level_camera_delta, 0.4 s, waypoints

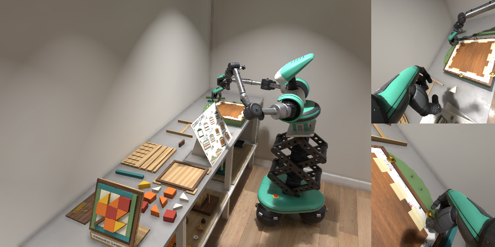R 267 1018 2581, -1 100 -1, -100 -1 2, 15, tips 15 26 124, 15 68 126, 6 43 74, -10 40 66, -22 39 60. L 277 740 2106, 0 100 0, 51 0 -86, 20, tips 17 -22 106, 17 -72 108, 6 -44 74, -10 -40 66, -21 -39 60. Base. Camera 1089, 0 43 90, 100 0 0

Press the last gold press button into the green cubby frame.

R501489501500500499499t500500500i500500499m500500500r500502498l500500500 L499501501500499500499t500500500i500501500m500500499r500499500l500501499 B500500500
